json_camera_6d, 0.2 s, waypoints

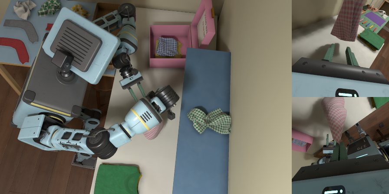R 11 32 1371, -35 16 92, -59 73 -35, 2. L -31 1 1572, 45 88 15, -86 47 -21, 36. Base. Camera 2399, -1 -44 -90
{"right": {"position": [0.011, 0.032, 1.371], "rotation": [0.728, 0.668, 0.154, -0.591, 0.726, -0.350], "gripper": 0.002}, "left": {"position": [-0.031, 0.001, 1.572], "rotation": [0.256, 0.038, -0.966, -0.857, 0.472, -0.208], "gripper": 0.036}, "base": [0.000, 0.000, 0.000]}

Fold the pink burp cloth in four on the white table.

{"right": {"position": [0.018, 0.031, 1.371], "rotation": [0.694, 0.707, 0.137, -0.640, 0.692, -0.334], "gripper": 0.000}, "left": {"position": [-0.028, 0.013, 1.568], "rotation": [0.261, 0.021, -0.965, -0.842, 0.494, -0.217], "gripper": 0.036}, "base": [0.000, 0.000, 0.000]}
